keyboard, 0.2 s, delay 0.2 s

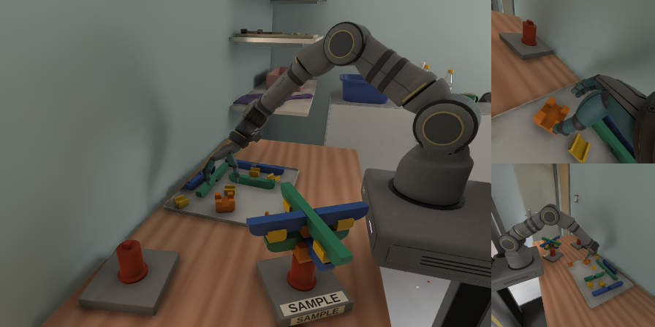R -60 402 748, 5 94 -34, -99 0 -14, 68, tips 13 -1 104, 18 80 105, 3 80 105. Base. Camera 492, 1 42 91, 100 -2 0

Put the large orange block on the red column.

> d2 f24 s9 x1
